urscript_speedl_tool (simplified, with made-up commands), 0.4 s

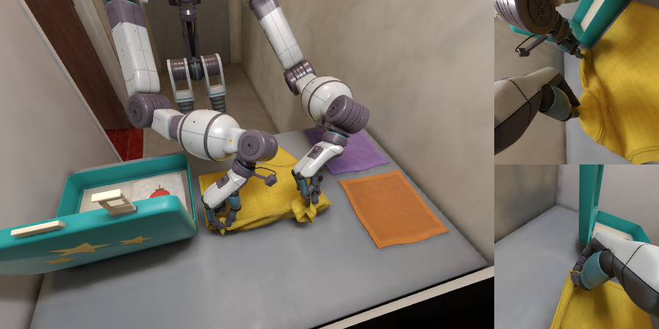R -57 616 298, 7 96 -27, -96 -1 -27, 0, tips 22 49 151, 25 70 153, 9 56 78. L 196 567 355, 18 89 -42, 89 5 46, 0, tips 13 -52 153, 25 -65 155, 8 -56 78. Base. Camera 690, 1 76 65, 100 -2 0

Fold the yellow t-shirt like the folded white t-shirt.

right: speedl(in_tool([-0.035, 0.001, -0.014, 0.01, 0.15, -0.01]), a=5)
right: rq_move(255)
right: set_thumb([0.000, 0.000, 0.000])
right: set_index([0.000, 0.000, 0.000])
right: set_middle([0.000, 0.000, 0.000])
left: speedl(in_tool([0.062, 0.021, -0.030, 0.04, -0.11, -0.02]), a=5)
left: rq_move(255)
left: set_thumb([0.000, 0.000, 0.000])
left: set_index([0.000, 0.000, 0.000])
left: set_middle([0.000, 0.000, 0.000])
set_base([0.000, 0.000, 0.000])
